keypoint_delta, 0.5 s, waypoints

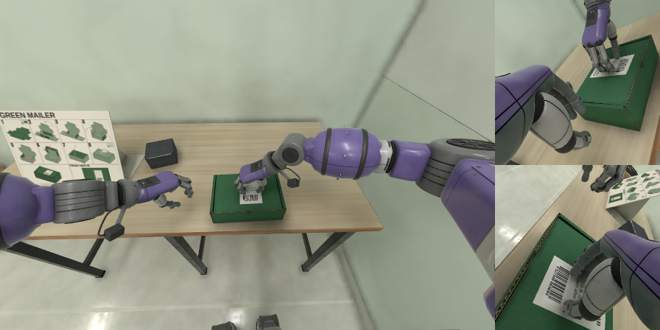R 13 476 329, 0 100 10, -100 0 3, 34, tips 15 22 124, 24 72 126, 6 71 126, -10 41 66. L -193 423 263, 17 96 20, -65 26 -72, 25, tips 15 -27 124, 23 -67 125, 7 -67 125, -10 -40 66. Base. Camera 571, 0 73 69, 100 0 0

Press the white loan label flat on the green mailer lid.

R569458507506500486498500500t500500500i500499499m500500500r500500500 L500500500501499500501499500t500500500r500500500 B500500500
